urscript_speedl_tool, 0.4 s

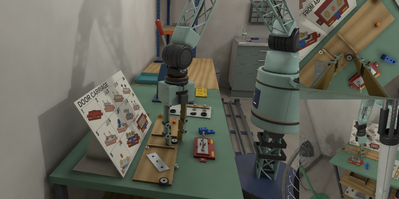R 101 503 863, 0 100 0, 90 0 44, 48. Base. Camera 1338, 0 36 93, 100 1 0

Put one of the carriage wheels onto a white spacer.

speedl(in_tool([0.000, -0.001, 0.002, 0.00, 0.00, 0.00]), a=5)
rq_move(224)
set_base([0.000, 0.000, 0.000])
